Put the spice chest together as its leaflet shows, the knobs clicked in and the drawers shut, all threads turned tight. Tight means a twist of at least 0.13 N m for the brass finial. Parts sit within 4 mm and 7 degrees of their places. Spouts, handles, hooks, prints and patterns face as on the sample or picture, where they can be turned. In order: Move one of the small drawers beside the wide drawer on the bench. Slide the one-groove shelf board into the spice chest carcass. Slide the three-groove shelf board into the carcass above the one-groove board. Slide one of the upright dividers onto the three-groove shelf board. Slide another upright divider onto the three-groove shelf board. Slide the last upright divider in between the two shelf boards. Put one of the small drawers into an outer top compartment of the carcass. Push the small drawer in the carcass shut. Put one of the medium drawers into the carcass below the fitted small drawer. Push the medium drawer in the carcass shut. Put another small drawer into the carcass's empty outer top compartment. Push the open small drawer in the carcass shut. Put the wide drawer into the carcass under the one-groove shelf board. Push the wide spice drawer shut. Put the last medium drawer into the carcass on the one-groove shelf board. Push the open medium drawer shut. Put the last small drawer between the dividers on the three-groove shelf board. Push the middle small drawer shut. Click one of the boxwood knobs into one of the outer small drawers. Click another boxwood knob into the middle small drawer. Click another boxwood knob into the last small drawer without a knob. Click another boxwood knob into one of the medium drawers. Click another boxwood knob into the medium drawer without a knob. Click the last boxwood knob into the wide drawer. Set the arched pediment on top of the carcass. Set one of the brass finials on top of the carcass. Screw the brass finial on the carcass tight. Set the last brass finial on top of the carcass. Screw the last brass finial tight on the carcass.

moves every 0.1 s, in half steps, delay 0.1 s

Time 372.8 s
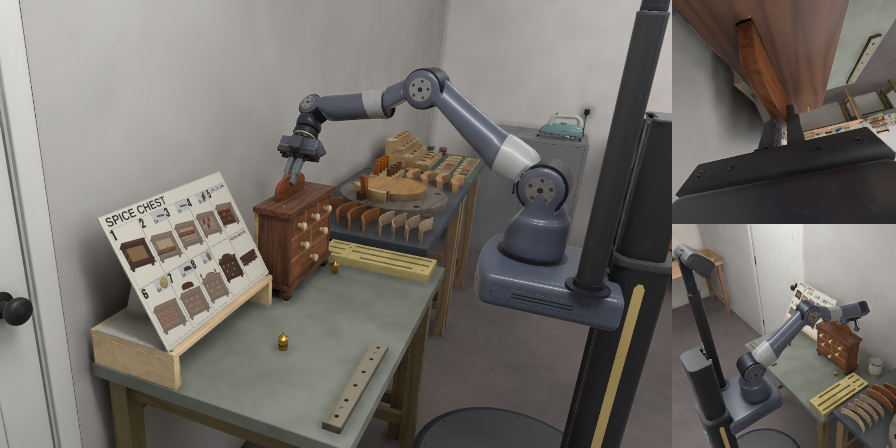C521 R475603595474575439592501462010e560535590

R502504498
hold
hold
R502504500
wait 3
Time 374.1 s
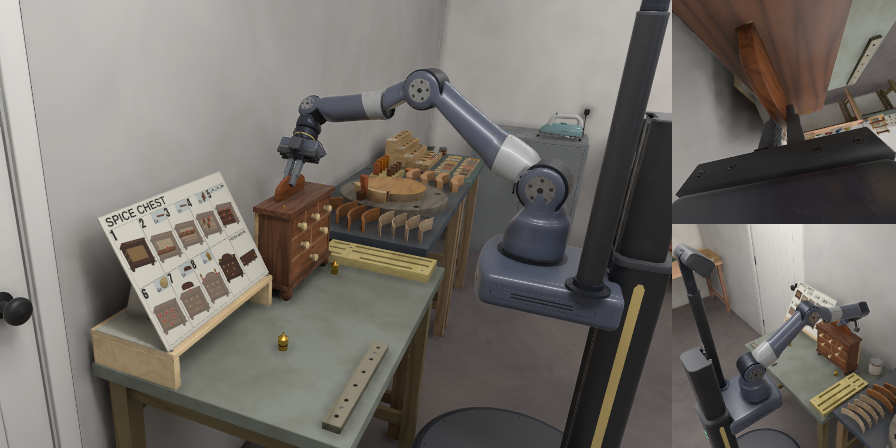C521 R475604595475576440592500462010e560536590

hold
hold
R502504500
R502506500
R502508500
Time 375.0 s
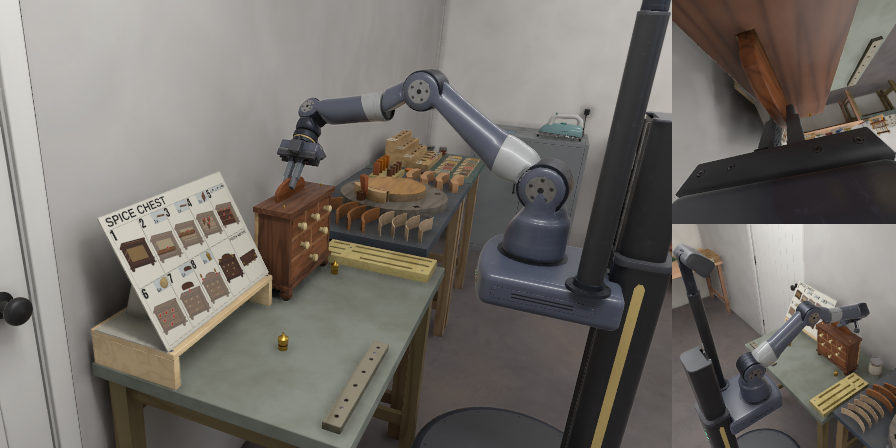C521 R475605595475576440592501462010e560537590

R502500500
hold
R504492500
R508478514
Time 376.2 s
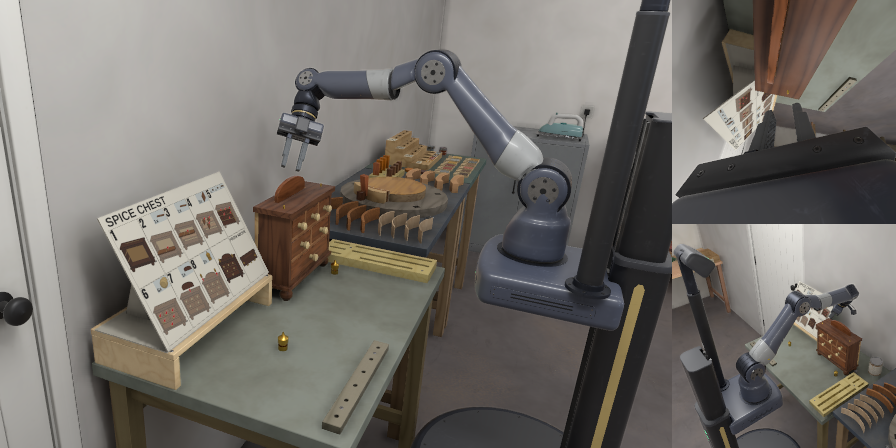C521 R477589581482585450595528513031e564524579

R503504424523442521500
R505518424521440521500
R505530424521438519500
R505548428519438515500
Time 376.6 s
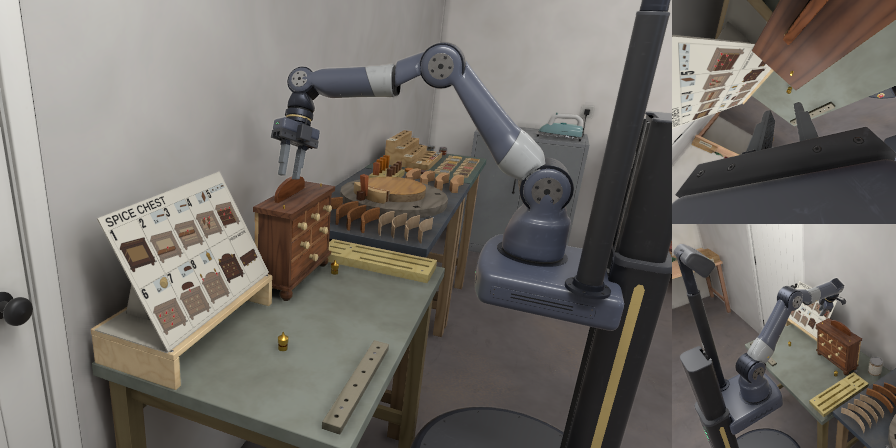C521 R477591564489590458574536558031e564520569

R505564428517438515503
R507576430514438513500
R507582430514436511504
R508582434514436511500
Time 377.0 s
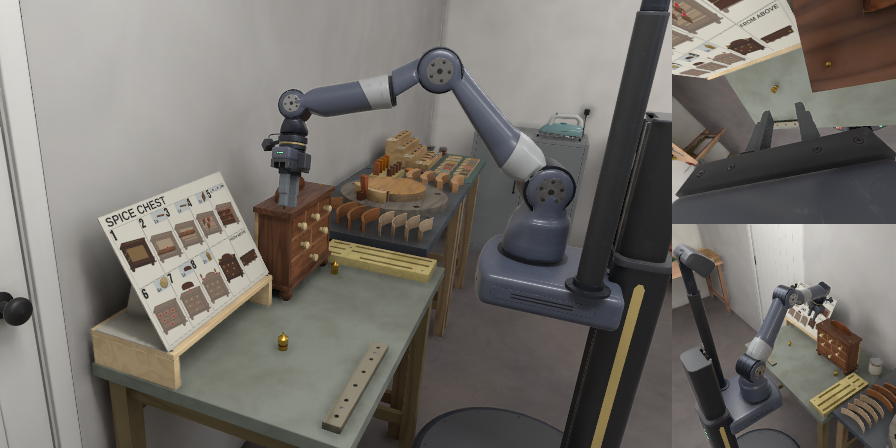C521 R478606548497594467535532588036e560522560

R506580434514434511500
R506572438514436511500
R506568440512436512503
R508564442512436512500
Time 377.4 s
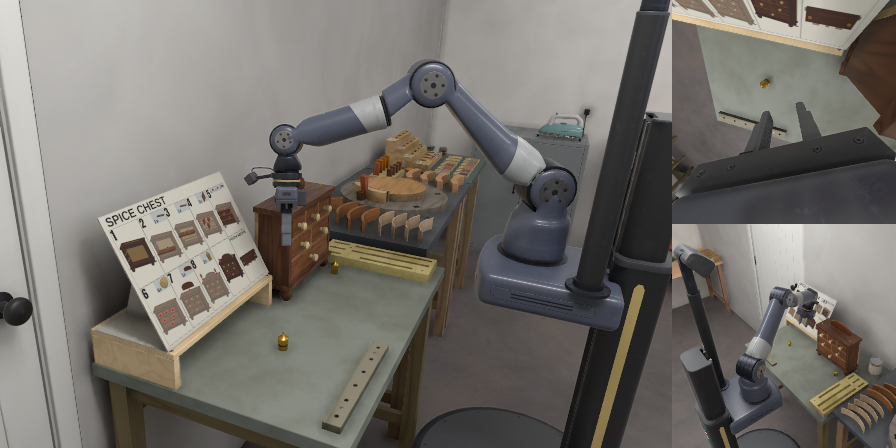C521 R479623534503597478485522596039e554529550

R506562444512436512500
R504558444512436512500
R504554446512436510504
R504552446512436510500
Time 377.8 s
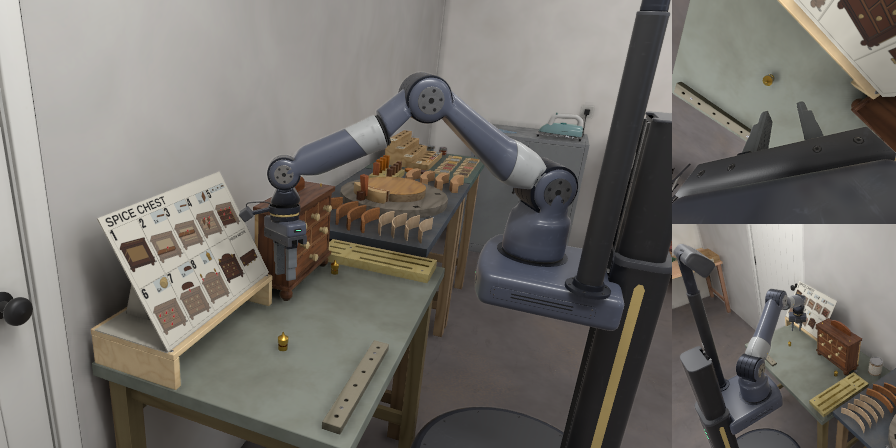C521 R480637521503599489440511579042e551535540

R506552448510436510500
R504552454510442508500
R503548464508456506500
R503542480504474504500
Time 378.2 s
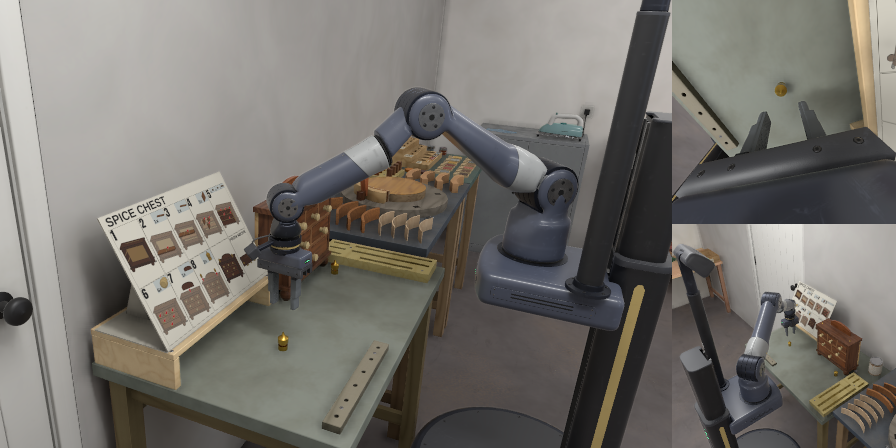C521 R480647511501600498413502549043e549542530

R502530494
R502518500500498500500
R502508502
R502502502
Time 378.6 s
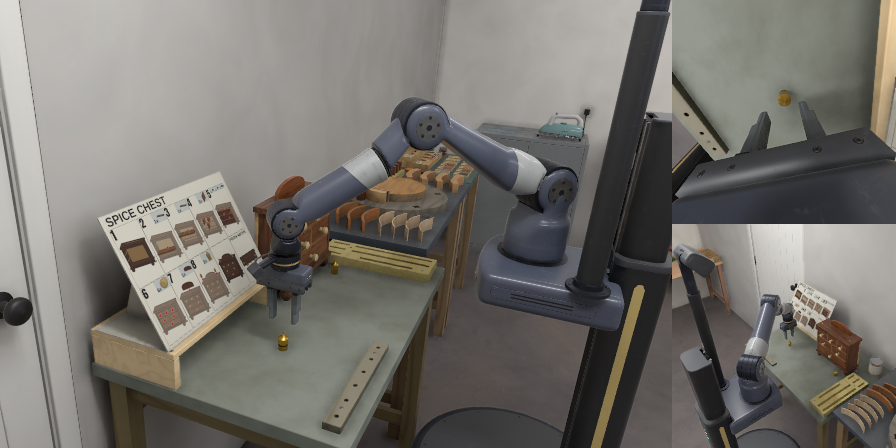C521 R480655508500600500407500537043e547547527

R502500502
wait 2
R502498500
hold
R502502500
R502520502
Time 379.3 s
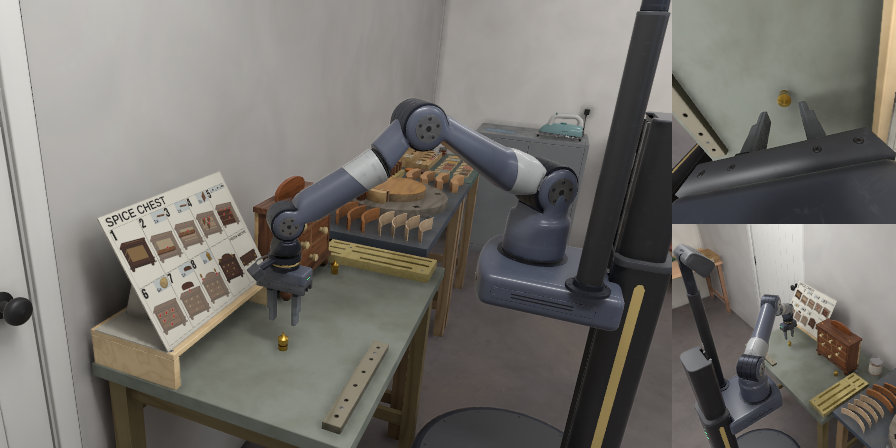C521 R480656508500600500407500538043e547547527

R502540502
R502548502
R500544500500500502497
R502536500
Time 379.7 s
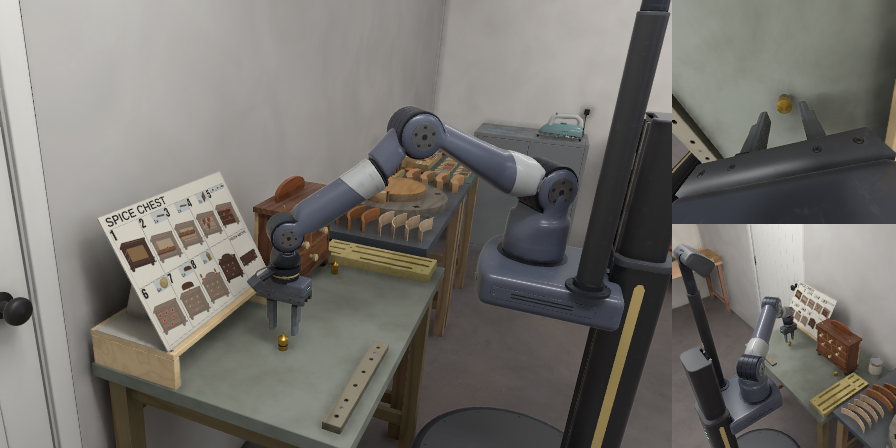C521 R480663508500600500407500538043e545552527

R502526500
R502514502
hold
hold
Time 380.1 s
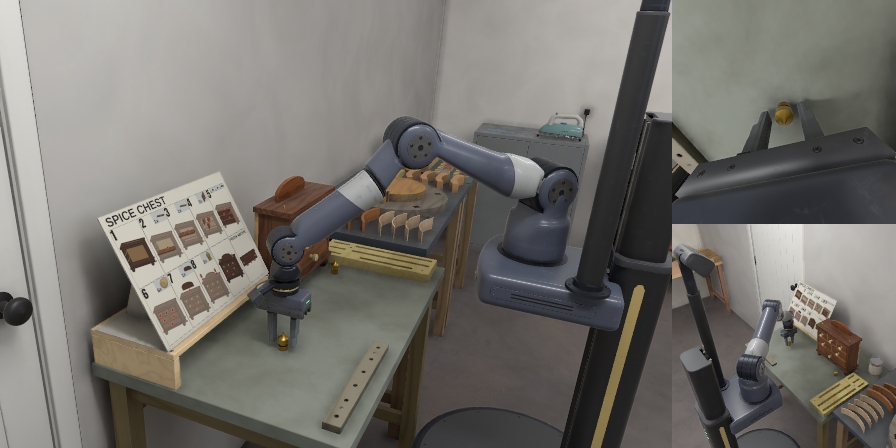C521 R480670508499600500407499538040e544557526

R502498500500500500473
hold
hold
hold
